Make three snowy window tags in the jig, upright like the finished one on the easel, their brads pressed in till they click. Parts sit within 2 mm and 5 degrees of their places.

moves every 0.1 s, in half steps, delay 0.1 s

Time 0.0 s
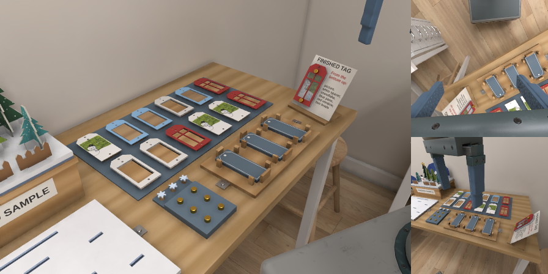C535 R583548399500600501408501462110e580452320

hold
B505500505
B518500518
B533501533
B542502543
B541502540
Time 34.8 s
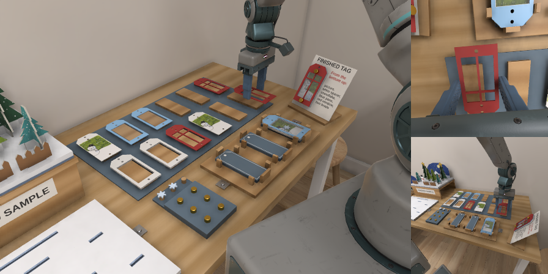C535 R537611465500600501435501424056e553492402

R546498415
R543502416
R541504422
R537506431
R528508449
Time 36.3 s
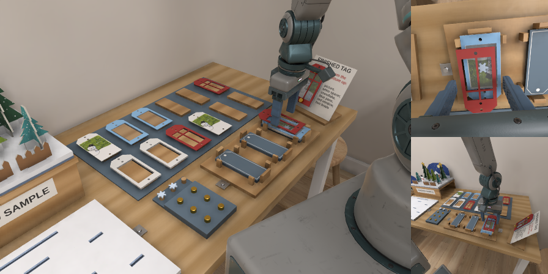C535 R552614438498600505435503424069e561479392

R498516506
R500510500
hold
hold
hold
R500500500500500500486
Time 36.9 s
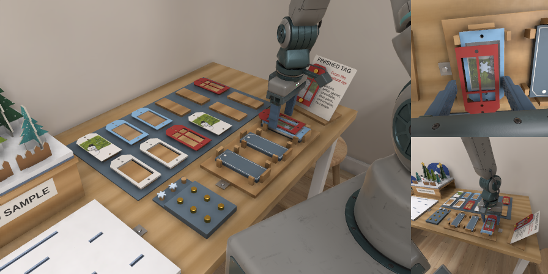C535 R551617439499600507435504424069e560481394

hold
hold
hold
R500496500
R500486500500500500497
R503478493497500501500
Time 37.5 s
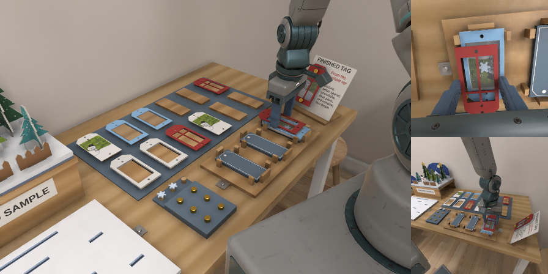C535 R551616439499600507435504424057e560481394

R510478476492500499500
R513484469491500496500
R508492480
R502498494498500499500
hold
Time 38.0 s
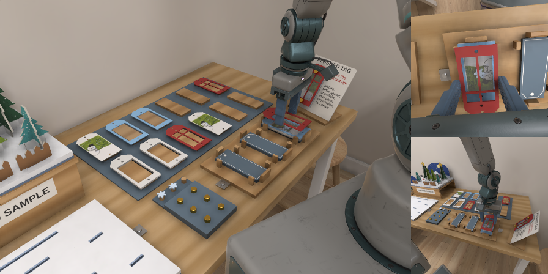C535 R553612435500600502435502424056e561477391

R500500500
R501504498
R501512498498500499500
R500520500
R500520500
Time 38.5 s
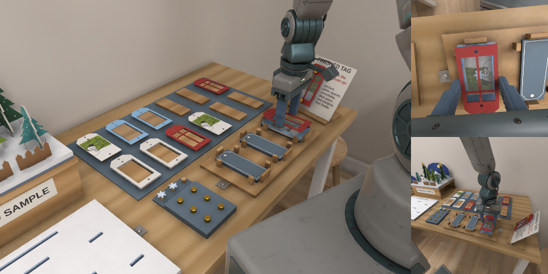C535 R553613435500600501435501424056e561478392

R500516500
R500512500
R500508500
R500504500
hold
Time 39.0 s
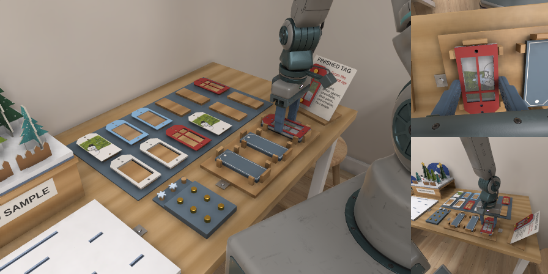C535 R553617435500600501435501424056e560481394

hold
R500500500499500502508
hold
R502500501500500500500
R500500500
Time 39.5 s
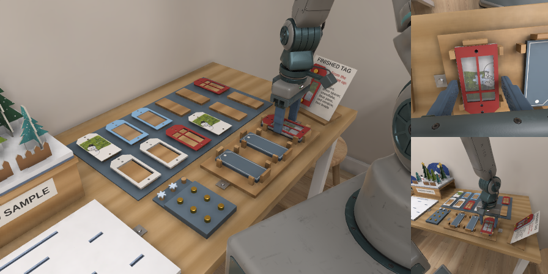C535 R553617435499600501435500424064e561481394

R500496500
R500486500
R495474491
R478468474
R460470451
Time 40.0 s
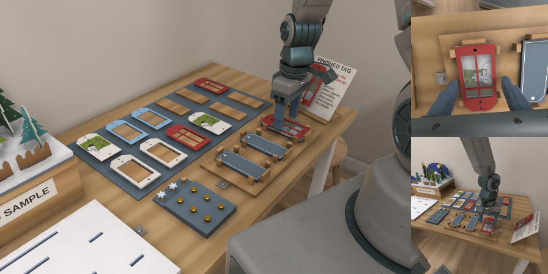C535 R552613432500600501435500424064e560477391

R440480430
R430490417
R427496414
R427498414
R427498414500502500500
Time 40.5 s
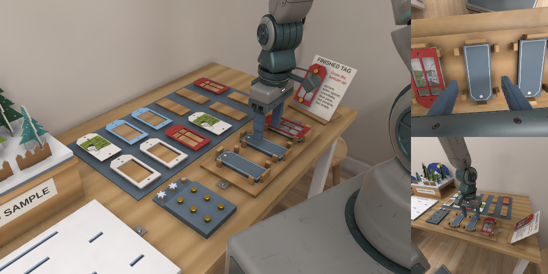C535 R536610414500600501435501424064e551472381

R427498414
R428500412
R427500414
R427500414
R430502417
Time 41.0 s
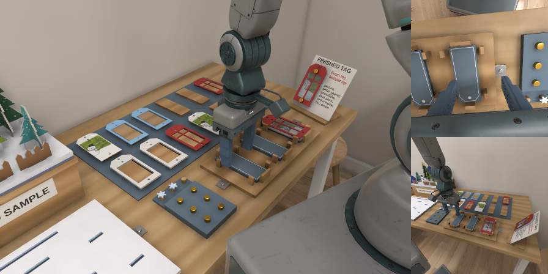C535 R516610391500600501434501425064e536469369

R436508424
R447512435
R461512454500500500500
R475510470
hold
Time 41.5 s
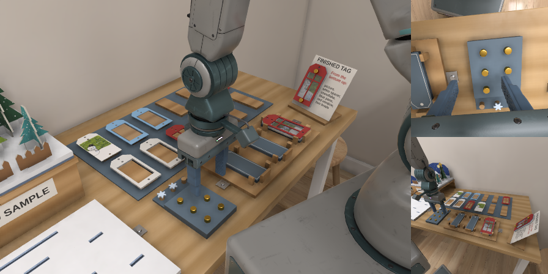C535 R502612374500600501434501425064e523470357

hold
R500500500
R500500500
R500502500500500500460
R501504498
R501510498
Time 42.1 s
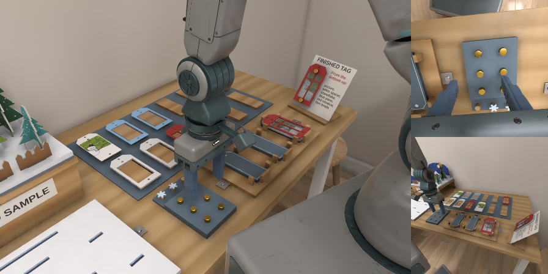C535 R501613373500600501434500425064e522470356

R501514498
R501518498
R501520498
R501520498
R500518500
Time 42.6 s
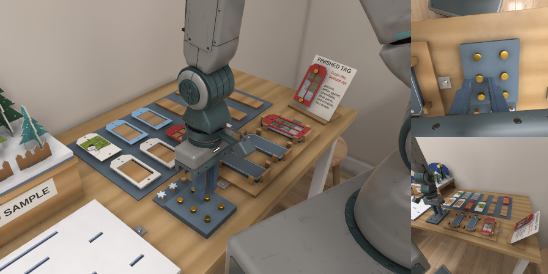C535 R502617372500600501434500425024e519473358

R500512500
R502506501
hold
hold
R500500500
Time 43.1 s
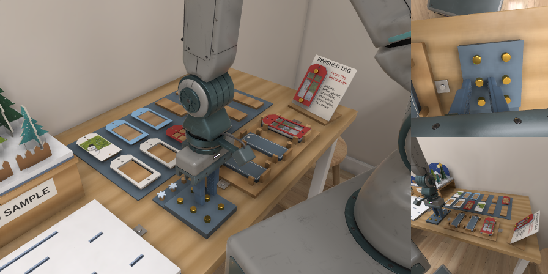C535 R502620372500600501434500425024e517475360

R500500500500500500476
hold
hold
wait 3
R500492500
R500474500
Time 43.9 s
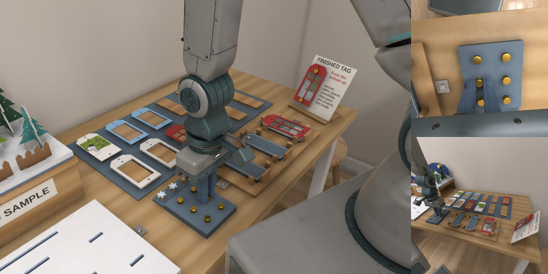C535 R502620372500600501434500425010e517475360

R505458509
R517454527
R531460550
R548470574
R558482591
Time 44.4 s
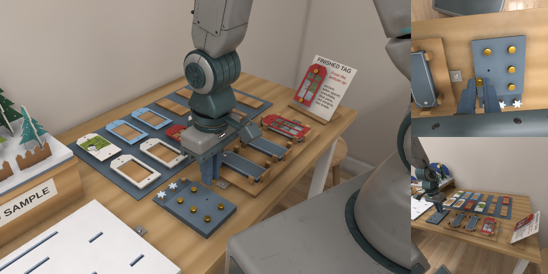C535 R505610378500600501434500425010e526468358

R562492597
R561500599500500500500
R561502599500498500500
R561500599
R564500598
